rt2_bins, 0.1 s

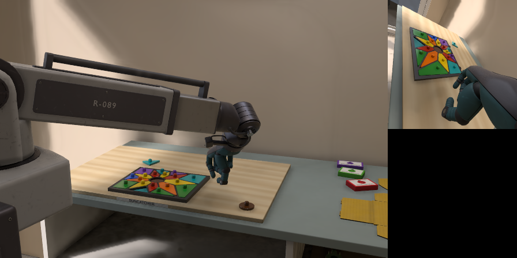R 596 -171 60, 0 1 -100, 61 79 1, 9, tips 18 28 105, 18 68 105, 7 35 86, -8 31 78, -18 32 70. Base. Camera -396 -684 489, 83 49 -24, 51 -86 0

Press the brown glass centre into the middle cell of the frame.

0 125 112 127 128 129 110 230 128 128 128 128 128 128 128 128 128 128 128 128 128 128 128 128 128 128
